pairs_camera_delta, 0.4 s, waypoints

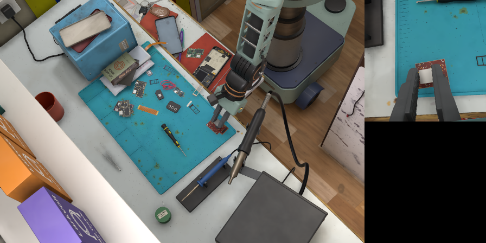R 100 13 1346, -34 73 59, -69 -62 36, 17. Camera 2048, -12 -39 -91

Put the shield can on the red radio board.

position x=-1 y=+8 z=+13 grip=-7
